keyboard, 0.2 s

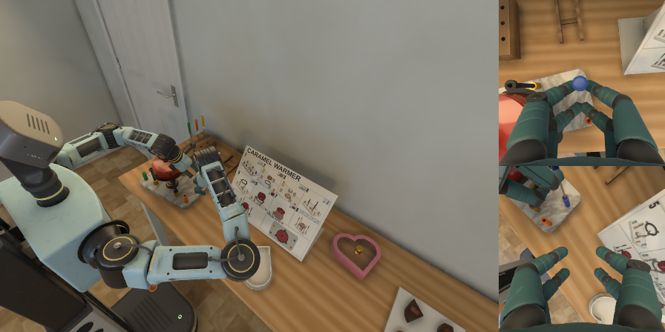R -128 674 598, -7 94 32, 97 -1 25, 38, tips 19 -27 131, 19 27 131, -19 27 131, -19 -27 131. L -223 714 726, 29 90 33, 71 3 -71, 8, tips 19 10 131, 19 -14 131, -19 -6 130, -19 5 130. Base. Camera 874, 2 68 73, 100 -4 0

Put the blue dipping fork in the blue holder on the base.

R> x1 L> d1 f4 w1 x8
